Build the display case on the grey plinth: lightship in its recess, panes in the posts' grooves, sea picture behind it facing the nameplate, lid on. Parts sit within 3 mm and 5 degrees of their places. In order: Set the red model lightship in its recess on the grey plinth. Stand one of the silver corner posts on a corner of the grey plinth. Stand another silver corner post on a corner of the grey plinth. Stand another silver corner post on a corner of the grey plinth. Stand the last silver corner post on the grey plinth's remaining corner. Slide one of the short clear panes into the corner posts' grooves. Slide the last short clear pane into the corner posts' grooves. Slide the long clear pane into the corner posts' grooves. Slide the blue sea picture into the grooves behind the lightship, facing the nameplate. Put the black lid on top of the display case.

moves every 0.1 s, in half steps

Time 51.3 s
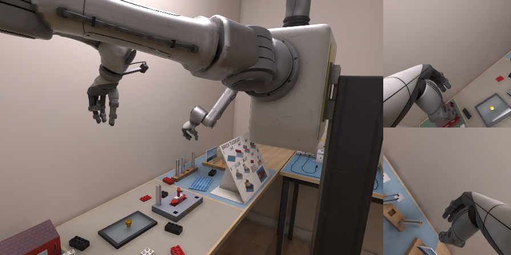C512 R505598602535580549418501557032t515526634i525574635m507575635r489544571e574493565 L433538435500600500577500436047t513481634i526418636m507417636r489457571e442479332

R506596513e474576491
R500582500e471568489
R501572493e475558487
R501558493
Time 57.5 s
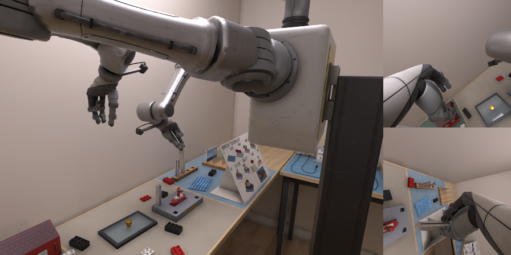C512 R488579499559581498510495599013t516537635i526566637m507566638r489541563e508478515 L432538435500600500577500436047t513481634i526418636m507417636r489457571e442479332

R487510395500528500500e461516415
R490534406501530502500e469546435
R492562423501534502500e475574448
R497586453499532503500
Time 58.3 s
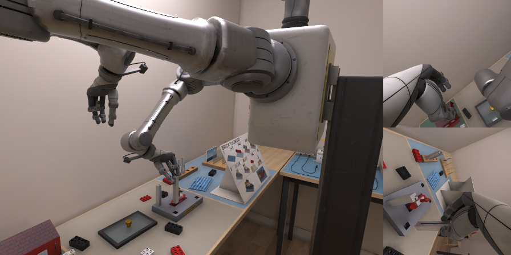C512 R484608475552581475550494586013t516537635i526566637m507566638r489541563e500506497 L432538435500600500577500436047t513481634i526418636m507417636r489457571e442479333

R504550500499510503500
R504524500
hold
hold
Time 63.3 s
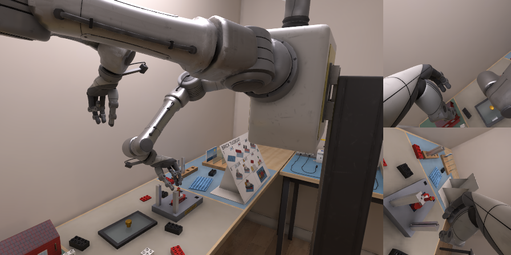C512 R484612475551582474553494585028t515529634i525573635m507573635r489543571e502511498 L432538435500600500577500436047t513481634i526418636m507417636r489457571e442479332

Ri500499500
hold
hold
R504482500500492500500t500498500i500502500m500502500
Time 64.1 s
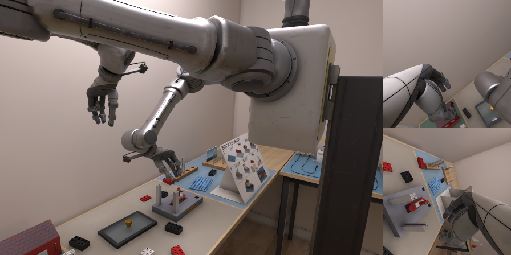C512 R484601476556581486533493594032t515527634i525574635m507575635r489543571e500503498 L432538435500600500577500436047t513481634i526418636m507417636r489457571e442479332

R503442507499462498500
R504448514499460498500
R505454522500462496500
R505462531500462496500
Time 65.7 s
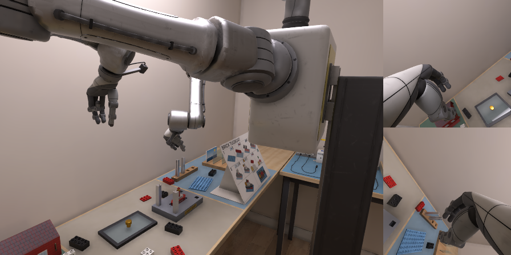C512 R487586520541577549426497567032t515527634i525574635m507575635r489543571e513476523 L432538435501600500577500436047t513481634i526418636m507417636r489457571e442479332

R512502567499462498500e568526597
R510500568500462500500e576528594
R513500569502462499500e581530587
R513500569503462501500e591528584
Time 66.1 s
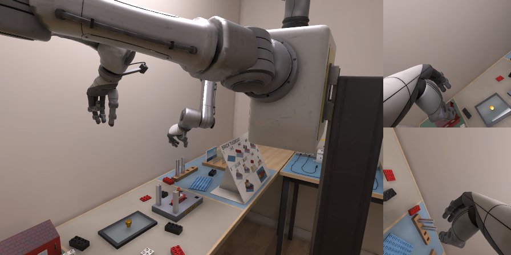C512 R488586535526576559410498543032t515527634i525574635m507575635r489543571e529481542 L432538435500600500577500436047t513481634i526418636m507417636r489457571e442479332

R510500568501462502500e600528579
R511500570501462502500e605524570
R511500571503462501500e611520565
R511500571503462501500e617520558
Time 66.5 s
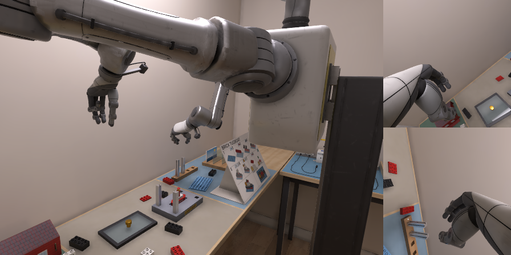C512 R489586549508576565401497516032t515527634i525574635m507575635r489543571e551485557 L432538435500600500577500436047t513481634i526418636m507417636r489457571e442479332

R510498572501462502500e618524547
R510500572501462502500e617520538
R510500572503462501500e610522528
R510502568503462501500
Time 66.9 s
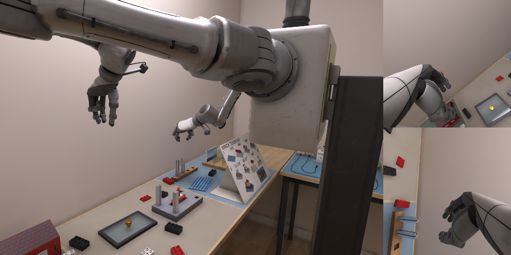C512 R491586564490574566401498487032t515527634i525574635m507575635r489543571e576489565 L433538435500600500577500436047t513481634i526418636m507417636r489457571e442479332

R508506564501460502500
R508512558501460502500
R506520550501462502500
R506524539500468500500
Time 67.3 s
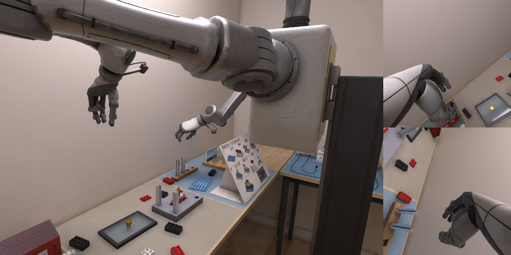C512 R491589575471573562409498459032t515527634i525574635m507575635r489543571e591493567 L432538435500600500577500436047t513481634i526418636m507417636r489457571e442479332

R506524528500472500500
R502524519500474500500
R501524513500478500500
R506522513500484500500
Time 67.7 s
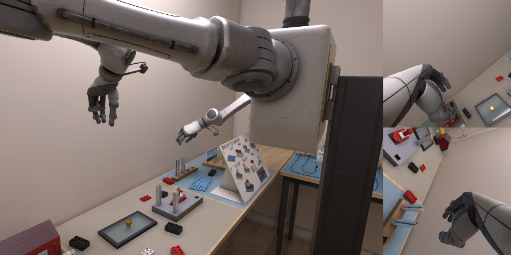C512 R491595578461573555418499443032t515527634i525574635m507575635r489543571e602510566 L432538435500600500577500436047t513481634i526418636m507417636r489457571e442479332

R510518513503488501500
R507516510503486501500
R502520505501484502500
R502538504501476502500
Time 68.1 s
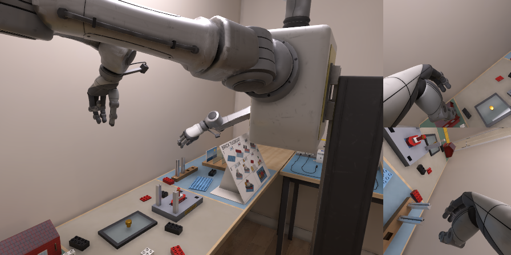C512 R492601581454573551425500434032t515527634i525574635m507575635r489543571e611531559 L433538436500600500577500436047t513481634i526418636m507417636r489457571e442479332

R502552504503468501500
R502556504503468501500
R501550502503472501500
R502550499503484501500
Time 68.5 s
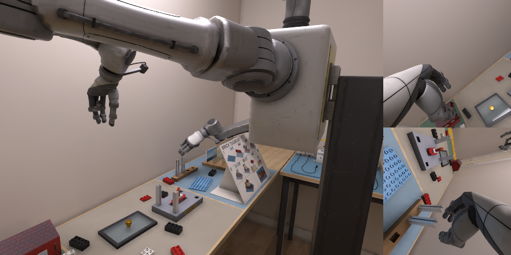C512 R492613581444572540442500419032t515527634i525574635m507575635r489543571e608548551 L432538436500600500577500436047t513481634i526418636m507417636r489457571e442479332

R501550497
R501546497
R503558488
R500502509500500500500 L499500507
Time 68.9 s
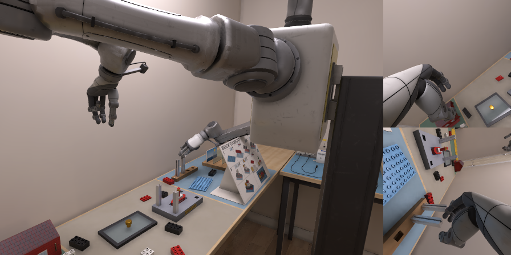C512 R492615582443571541442501418032t515527634i525574635m507575635r489543571e606552549 L433538434500600500577500436047t513481634i526418636m507417636r489457571e442479332

hold
hold
hold
hold
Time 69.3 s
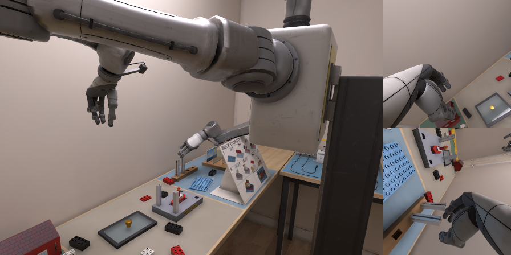C512 R491615583443571541442501418032t515527634i525574635m507575635r489543571e605552549 L432538435501600500577500436047t513481634i526418636m507417636r489457571e442479332

R502496505500500500500
R499490507
R497486508
R497484503
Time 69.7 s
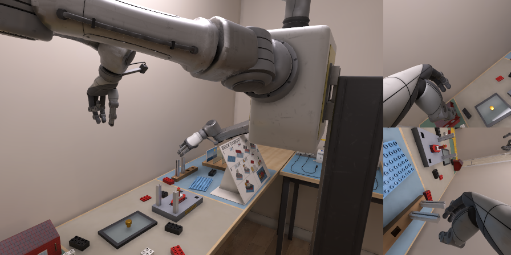C512 R490613585443571541442501418032t515527634i525574635m507575635r489543571e605550550 L432538436500600500577500436047t513481634i526418636m507417636r489457571e442479332

hold
hold
hold
hold
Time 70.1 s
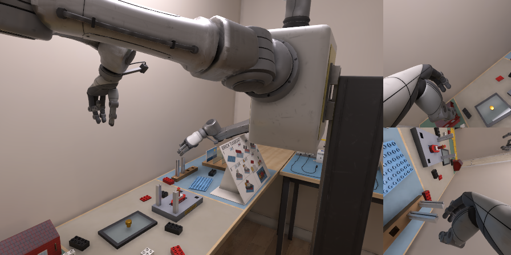C512 R490612584443571541442501418032t515527634i525574635m507575635r489543571e605550550 L432538435500600500577500436047t513481634i526418636m507417636r489457571e442479332

R502478499
R502456499
R502434499
R501420497
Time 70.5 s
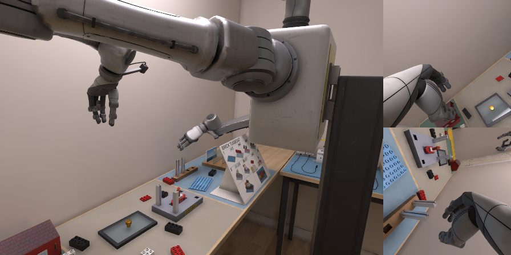C512 R490602584443571541442501418032t515527634i525574635m507575635r489543571e607544553 L432538436500600500577500436047t513481634i526418636m507417636r489457571e442479332

R501408497
R501402497
R501402497
R501404497
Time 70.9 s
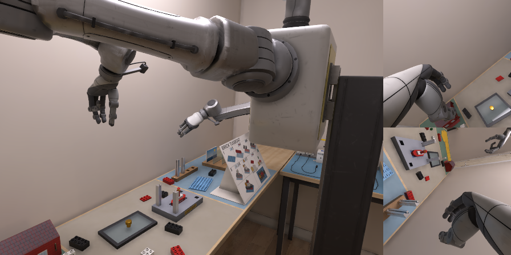C512 R490581584443571542442501419032t515527634i525574635m507575635r489543571e611530559 L432538435500600500577500436047t513481634i526418636m507417636r489457571e442479332

R501412497
R502422499
R502438499
R501458497
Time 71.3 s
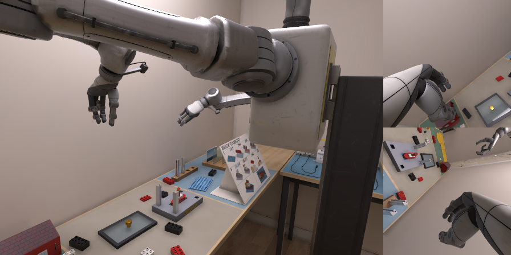C512 R490566584443571541442501418032t515527634i525574635m507575635r489543571e613519562 L432538435500600500577500436047t513481634i526418636m507417636r489457571e442479332

R499478498
hold
hold
hold
hold
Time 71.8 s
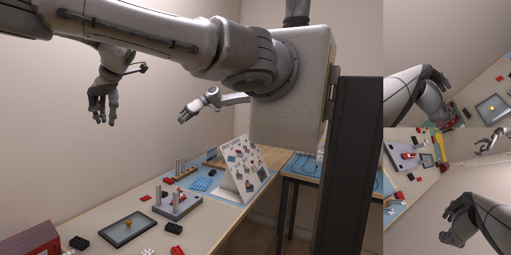C512 R490565584443571541442501418032t515527634i525574635m507575635r489543571e613518562 L432538436500600500577500436047t513481634i526418636m507417636r489457571e442479332

hold
R502498495
hold
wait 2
B496500500
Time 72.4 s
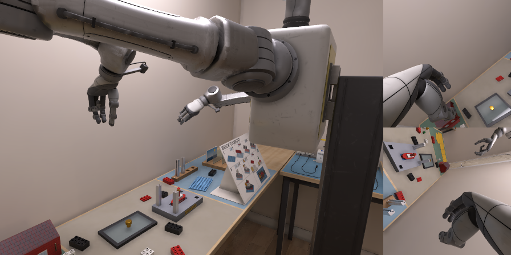C512 R490565584443571541442501418032t515527634i525574635m507575635r489543571e613518562 L432538436500600500577500436047t513481634i526418636m507417636r489457571e442479332

B484500500
R504496494 B470500500
B464501500
B469501500
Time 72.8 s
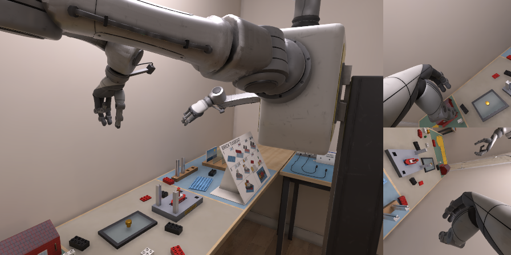C512 R498565578443571541442501418032t515527634i525574635m507575635r489543571e623517556 L441538430501600500577499436047t513481634i526418636m507417636r489457571e451478326

B482500500
hold
hold
hold
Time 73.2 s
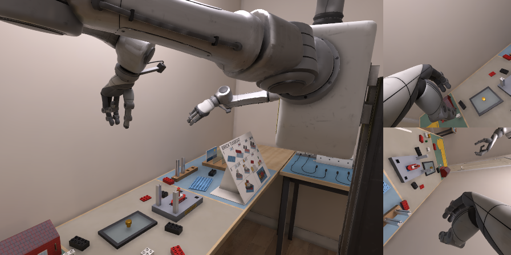C512 R503565575443571541442501418032t515527634i525574635m507575635r489543571e625518554 L445538427500600500577500436047t513481634i526418636m507417636r489457571e454479324

hold
hold
hold
hold
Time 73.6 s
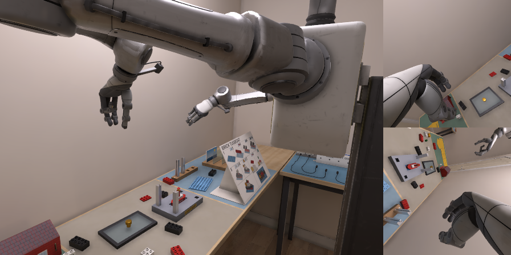C512 R503564575443571541442501418032t515527634i525574635m507575635r489543571e626517554 L445538427500600500577500436047t513481634i526418636m507417636r489457571e454478323

hold
hold
hold
R505504496e498508501 L505504496e498508501
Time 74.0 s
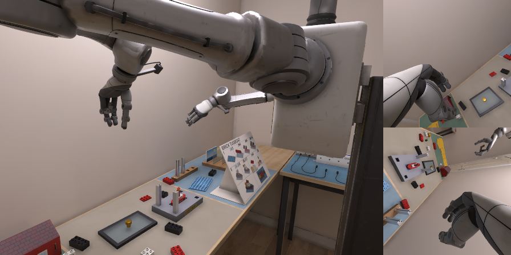C512 R502565576443571541442501418032t515527634i525574635m507575635r489543571e625518554 L444538428501600500577499436047t513481634i526418636m507417636r489457571e454479324

R508516494e498524501 L508518492e498524501
R507534495e494542501 L506534493e497540503
R501544497e491548500 L501544497e498546505
R498546501e491548500 L498546501e496546506
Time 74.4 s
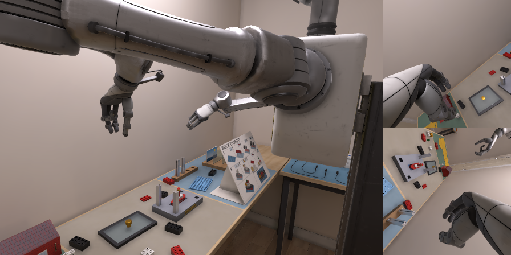C512 R503572575443571541442501418032t515527634i525574635m507575635r489543571e626525554 L445545427500600500577500436047t513481634i526418636m507417636r489457571e454486324

R498536501e494540501 L498538501e497540503
R501520497e496528502 L501522497e499530503
hold
hold
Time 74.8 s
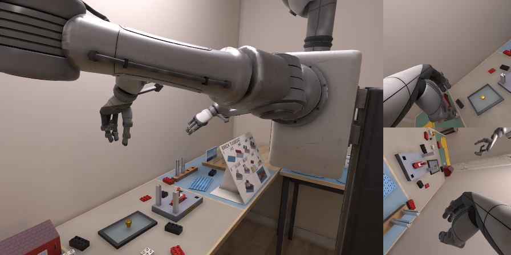C512 R502578575443571541442501418032t515527634i525574635m507575635r489543571e626530554 L445551427500600500577500436047t513481634i526418636m507417636r489457571e454492324

hold
hold
hold
R499498498
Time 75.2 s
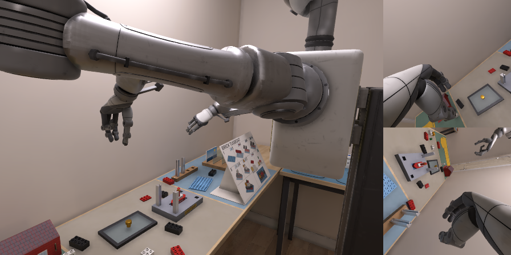C512 R503578575443571541442501418032t515527634i525574635m507575635r489543571e625530554 L445551427500600500577500436047t513481634i526418636m507417636r489457571e454492324

R490496491497502503500
R472492480490506507500e477504503
R450488470483510512500e466500506
R431486462478514514500e455500507
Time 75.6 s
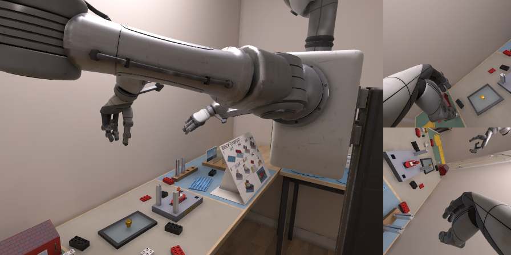C512 R496577572441571539439492421032t515527634i525574635m507575635r489543571e622530555 L445551427500600500577500436047t513481634i526418636m507417636r489457571e454492324

R416488454471518515500e441504506
R408488449467524514500e428502505
R403494448464530512500e421494504
R406504449463536505500e411488502
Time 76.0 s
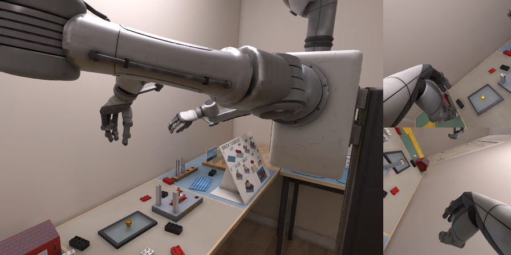C512 R476575562440574531429468438032t515527634i525574635m507575635r489543571e608529556 L445551427500600500577500436047t513481634i526418636m507417636r489457571e454492324

R413518455464540498500e408482499
R423532464467546490500e400470496
R444550476474552481500e400460491
R468558492484556474500e402452486
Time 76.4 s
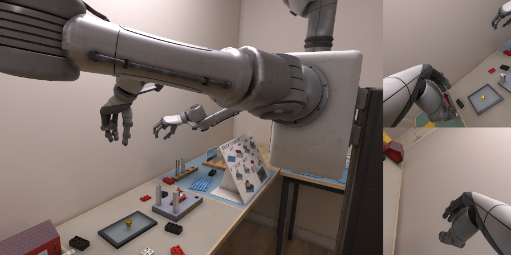C512 R460583555456585529411463473032t515527634i525574635m507575635r489543571e588523556 L445551427500600500577500436047t513481634i526418636m507417636r489457571e454492324

R495562509494558470500e402442481
R522556525503560466500e407434477
R545544544513560464500e416432473
R564526557522556464500e424430470 Le497504503
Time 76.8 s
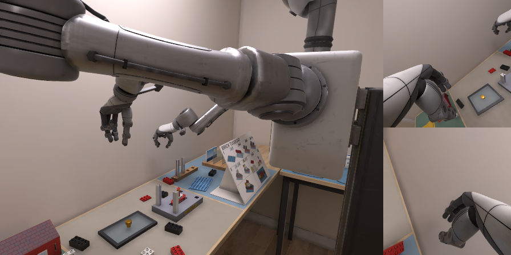C512 R464596561492591540402485515032t515527634i525574635m507575635r489543571e570510552 L445551427500600500577500436047t513481634i526418636m507417636r489457571e454492323

R574506566527554466500e431430467
R577488567528548470500e440438467
R574476559528542475500e450450470
R563468549526534480500e459456472
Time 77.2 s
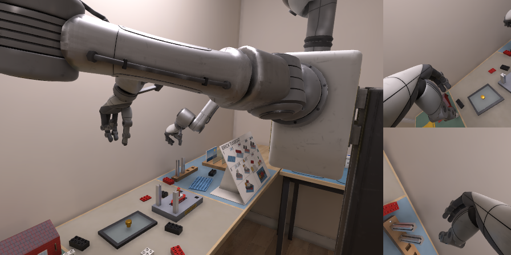C512 R482594575527580553412498547032t515527634i525574635m507575635r489543571e559496547 L445551427500600500577500436047t513481634i526418636m507417636r489457571e454492323

R550474535520524485500e468470477
R531480521513516490500
R515490509
hold
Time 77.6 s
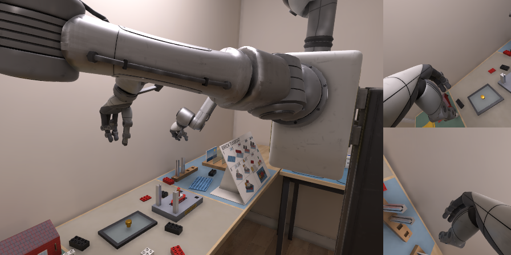C512 R489590580539572557418500557032t515527634i525574635m507575635r489543571e556492544 L445551427500600500577500436047t513481634i526418636m507417636r489457571e454492323

hold
hold
R502502499
R502522499e501538506
R503548501e511572515
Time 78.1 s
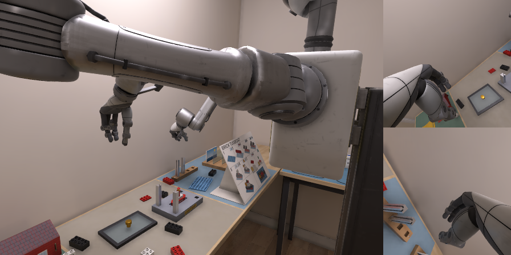C512 R489592580540572557418500557032t515527634i525574635m507575635r489543571e556494544 L445551427500600500577500436047t513481634i526418636m507417636r489457571e454492323

R506572504e507592510 Le497504503
R505584502500500500500e504600505
R504572500e499582498
R504550498
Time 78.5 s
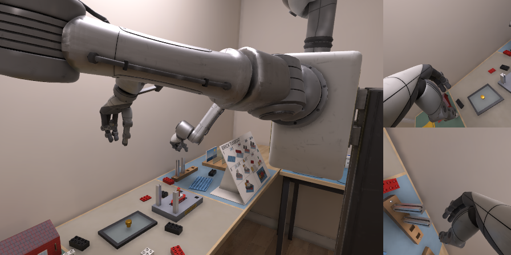C512 R489609581541572557418501558032t515527634i525574635m507575635r489543571e558513546 L445551427500600500577500436047t513481634i526418636m507417636r489457571e454492323

R502524499
hold
hold
hold
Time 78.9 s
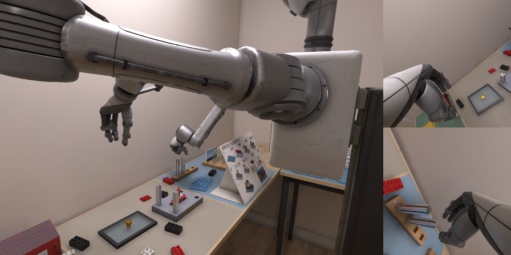C512 R489612581540572557418500557032t515527634i525574635m507575635r489543571e557516546 L445551427500600500577500436047t513481634i526418636m507417636r489457571e454492323

hold
hold
hold
R504498500
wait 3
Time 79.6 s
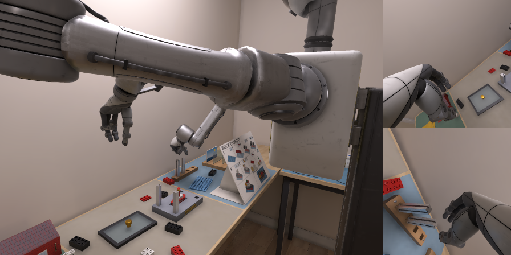C512 R489612581540572557418500557032t515527634i525574635m507575635r489543571e558515546 L445551427500600500577500436047t513481634i526418636m507417636r489457571e454492323

R501512497
R500528496500498500500
R502536495
R504536498
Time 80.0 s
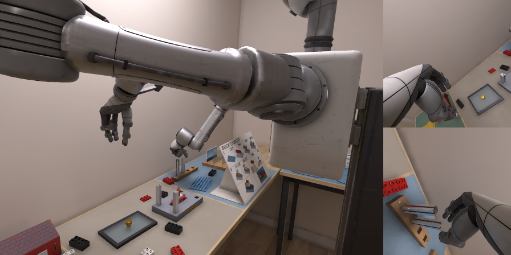C512 R489617580540572557418500557032t515527634i525574635m507575635r489543571e557520545 L445551427500600500577500436047t513481634i526418636m507417636r489457571e454492323

R502532499
R502524499
R504514498
hold
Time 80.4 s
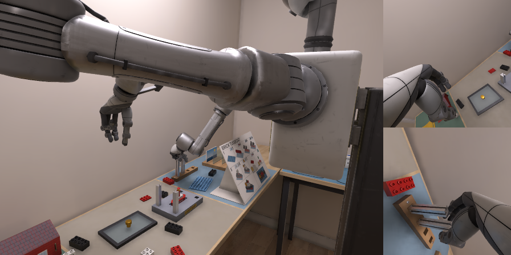C512 R489623580540572557418500557032t515527634i525574635m507575635r489543571e556524543 L445551427500600500577500436047t513481634i526418636m507417636r489457571e454492323

hold
hold
Rt502511501i501494501m500494501r500499495
hold
Rt502511500i500494500m500494501r500498495
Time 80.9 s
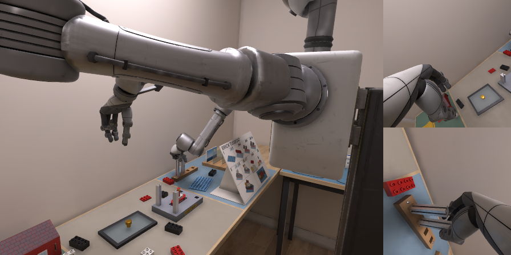C512 R489623580540572557418500557020t516534635i526570636m507570636r489543567e556525543 L445551427500600500577500436047t513481634i526418636m507417636r489457571e454492323

Ri499494499m500492499r500498496
Rt501505499i499494499m500492498
Rt501507499i499495500m500491498
Rt502512497m500491497
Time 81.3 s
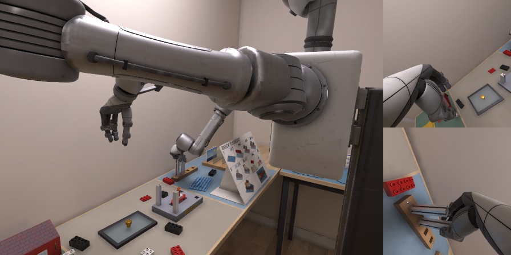C512 R489623580540572557418500557014t516536635i526566636m507566637r489541563e556525543 L445551427500600500577500436047t513481634i526418636m507417636r489457571e454492323

Rt503514496m500490497
Rt503514496
Rt503515495i500496499
Rt503516495
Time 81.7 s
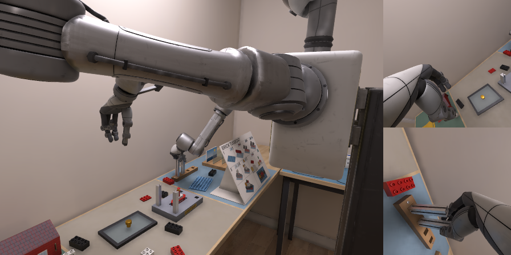C512 R489623580540572557418500557013t516537635i526567637m508565637r489541563e556525543 L445551427500600500577500436047t513481634i526418636m507417636r489457571e454492323

hold
R502496499
R502480499e496486500
R503462501e500472504
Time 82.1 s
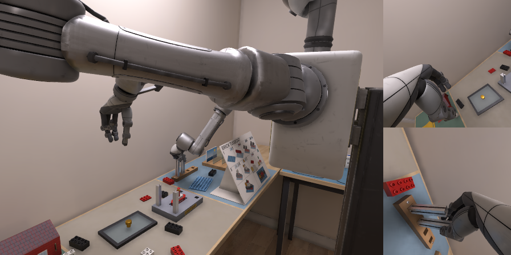C512 R489622580539572557418500557013t516537635i526567637m508566638r489541563e556523544 L445551427500600500577500436047t513481634i526418636m507417636r489457571e454492323

R503456501e502468505
R504464498
R501478497
hold
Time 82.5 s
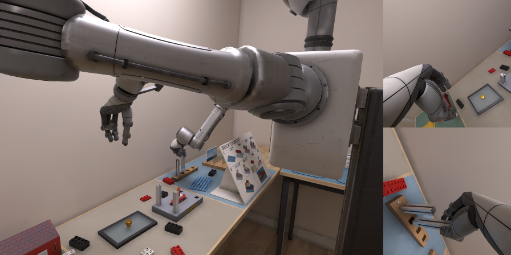C512 R489614580539572557418500557013t516537635i526567637m508566638r489541563e557517545 L445551427500600500577500436047t513481634i526418636m507417636r489457571e454492323

hold
hold
R503486497500508500500
R503474492500518500500
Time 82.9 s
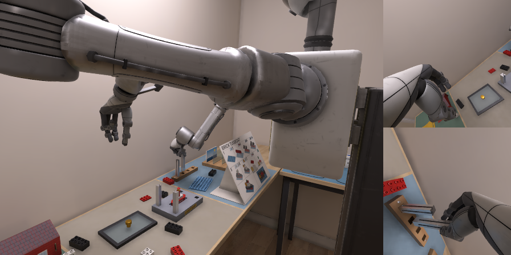C512 R489614580541572556419500559013t516537635i526567637m508566638r489541563e557517545 L445551427500600500577500436047t513481634i526418636m507417636r489457571e454492323

R505470481502526499500
R509472466502532499500
R513480444502536499500
R518490431502538499500e459506470
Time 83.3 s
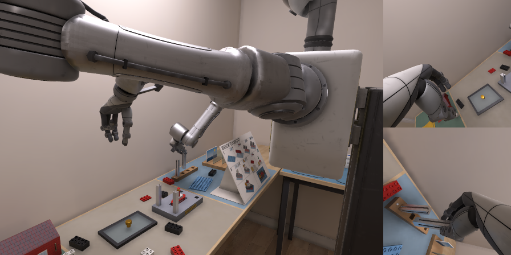C512 R491608573552572546434500575013t516537635i526567637m508566638r489541563e552516542 L445551427500600500577500436047t513481634i526418636m507417636r489457571e454492323

R520496426502540499500
R520496426501540497500
R521498428501538497500
R521498428502538499500
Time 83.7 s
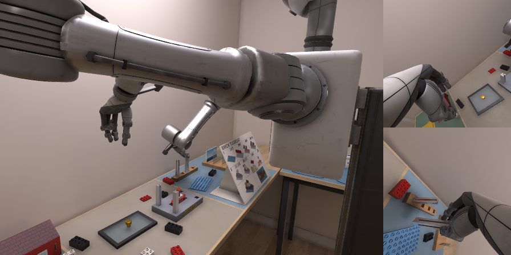C512 R495608556563571530458499591013t516537635i526567637m508566638r489541563e545518537 L445551427500600500577500436047t513481634i526418636m507417636r489457571e454492323

R522500429502540499500e466516467
R522500429499540498500e454498459
R519498428499540498500e450486454
R519496428501538497500e454482455
